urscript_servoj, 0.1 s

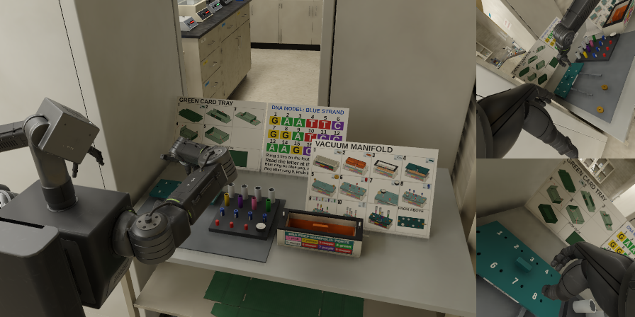R joints 95 15 -109 70 66 -55 68, 666 -40 909, 0 0 -100, 100 1 0, 34, tips 13 16 105, 19 63 105, 5 63 106, -8 34 55, -18 33 50. L joints 136 75 -114 138 90 -66 40, 400 207 1073, 0 0 -100, -91 42 0, 81, tips 13 10 103, 18 -89 104, 3 -90 105, -11 -90 102, -24 -88 86. Torso joints 681. Base. Camera -577 -648 1780, 82 28 -50, 30 -95 -4
servoj([1.6581, 0.2619, -1.9091, 1.2250, 1.1481, -0.9670, 1.1853]) # right
rq_move(146) # right
set_thumb([0.013, 0.016, 0.105]) # right
set_index([0.019, 0.063, 0.105]) # right
set_middle([0.005, 0.063, 0.106]) # right
set_ring([-0.008, 0.034, 0.055]) # right
set_little([-0.018, 0.033, 0.050]) # right
servoj([2.3755, 1.3043, -1.9868, 2.3998, 1.5710, -1.1577, 0.7042]) # left
rq_move(0) # left
set_thumb([0.013, 0.010, 0.103]) # left
set_index([0.018, -0.089, 0.104]) # left
set_middle([0.003, -0.090, 0.105]) # left
set_ring([-0.011, -0.090, 0.102]) # left
set_little([-0.024, -0.088, 0.086]) # left
set_torso([0.681])
set_base([0.000, 0.000, 0.0000])

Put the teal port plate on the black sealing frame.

servoj([1.5867, 0.0968, -1.8854, 0.9986, 1.1639, -0.9463, 1.1229]) # right
rq_move(145) # right
set_middle([0.006, 0.064, 0.106]) # right
set_little([-0.017, 0.032, 0.051]) # right
servoj([2.3756, 1.3040, -1.9865, 2.4002, 1.5720, -1.1567, 0.7049]) # left
set_base([0.000, 0.000, -0.0001])
